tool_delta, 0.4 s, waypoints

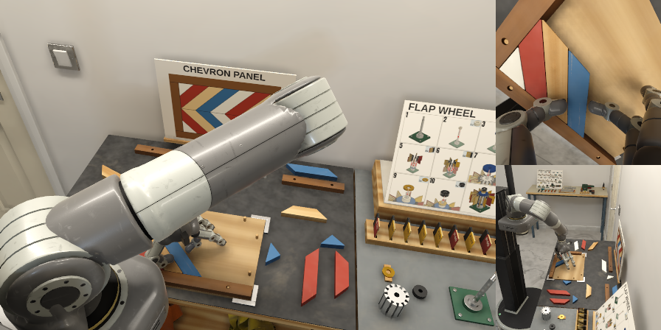R -155 912 616, 2 100 1, 82 -2 57, 33, tips 0 -30 158, 30 112 166, 0 26 161, -30 112 166. Base. Camera 1794, 2 69 73, 100 -3 0

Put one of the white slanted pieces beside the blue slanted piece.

R504503485499501500502t500501500i500512491m500501500r500512491 B500500500
